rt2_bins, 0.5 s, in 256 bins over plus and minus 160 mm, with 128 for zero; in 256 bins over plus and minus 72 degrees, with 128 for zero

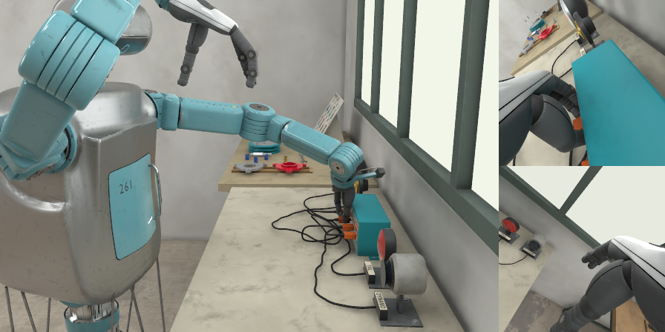R 378 -158 478, 0 0 -100, 100 0 0, 96, tips 15 -12 123, 21 106 124, 4 106 125. L 584 391 56, 13 5 -99, 33 -94 0, 21, tips 3 -32 121, 21 -66 125, 4 -70 126. Base. Camera 617 -950 533, -22 94 -24, 97 22 -2

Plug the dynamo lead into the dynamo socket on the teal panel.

0 128 128 128 128 128 128 0 128 128 128 128 128 128 128 128 128 118 128 127 128 128 131 179 135 129 130 128 128 128 128 132 128 128 128 128
